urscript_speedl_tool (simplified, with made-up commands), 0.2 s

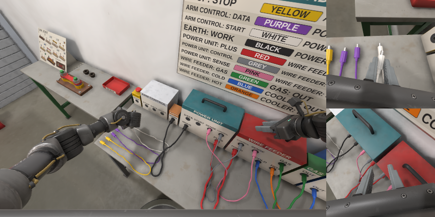R 412 505 309, -28 82 51, 88 0 47, 34. L -231 754 496, -40 79 47, 76 0 65, 15. Base. Head 0 51. Camera 821, 0 78 62, 100 0 0

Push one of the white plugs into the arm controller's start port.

right: speedl(in_tool([0.000, 0.000, 0.000, 0.00, 0.00, 0.00]), a=5)
right: rq_move(175)
left: speedl(in_tool([-0.030, 0.078, -0.063, -0.44, 0.01, 0.57]), a=5)
left: rq_move(255)
set_base([0.000, 0.000, 0.00])
set_head([0.00, 0.00])
